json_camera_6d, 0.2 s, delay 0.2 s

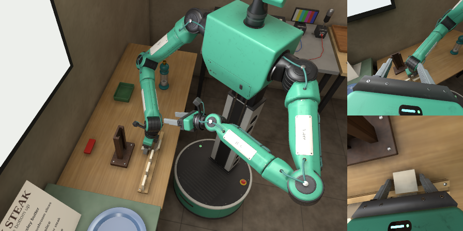R -144 167 1506, -21 59 78, 23 -74 63, 80. L -5 9 1172, -81 -10 58, 58 -33 75, 72. Base. Camera 1281, 5 -64 -77
{"right": {"position": [-0.144, 0.167, 1.506], "rotation": [-0.951, -0.308, -0.022, 0.226, -0.743, 0.630], "gripper": 0.080}, "left": {"position": [-0.005, 0.009, 1.172], "rotation": [-0.113, -0.938, -0.328, 0.576, -0.331, 0.748], "gripper": 0.072}, "base": [0.000, 0.000, 0.000]}

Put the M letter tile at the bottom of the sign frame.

{"right": {"position": [-0.143, 0.166, 1.506], "rotation": [-0.951, -0.308, -0.022, 0.226, -0.743, 0.630], "gripper": 0.044}, "left": {"position": [-0.005, 0.009, 1.172], "rotation": [-0.113, -0.938, -0.329, 0.576, -0.331, 0.748], "gripper": 0.072}, "base": [0.000, 0.000, 0.000]}
